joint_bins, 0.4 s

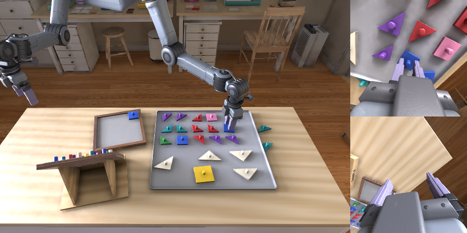R joints 35 -10 -20 74 10 -110 22, 581 -50 209, 0 0 -100, -16 -99 0, 94. L joints 5 18 74 73 -7 -92 -116, 183 724 34, 0 0 -100, -75 -66 0, 27. Torso joints 644. Camera 952 838 788, -64 -34 -69, -45 89 -1

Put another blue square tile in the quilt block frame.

128 128 128 128 128 128 128 255 128 128 127 125 128 131 128 0 128
